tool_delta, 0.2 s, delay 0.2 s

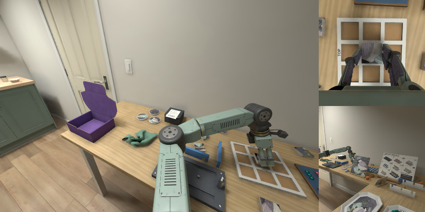R 493 470 367, 40 91 -14, -33 0 -94, 55. Base. Camera 528, 0 47 88, 100 0 0

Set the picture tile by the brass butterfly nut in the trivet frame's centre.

R495499513500500500491 B500500500
